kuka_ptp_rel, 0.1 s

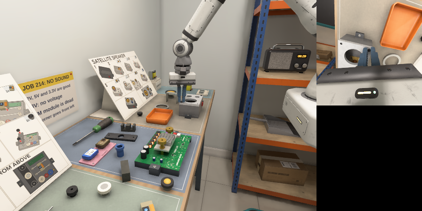R joints 5 40 107 0 33 -115, 576 -44 80, 0 0 -100, 94 34 0, 7. Torso joints 592. Base. Camera 397 748 357, 32 -88 -35, -94 -34 -1

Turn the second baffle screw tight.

PTP_REL {A1 -0.01, A2 -0.02, A3 -0.02, A4 0.05, A5 0.04, A6 5.41}
GRIP(0.0)
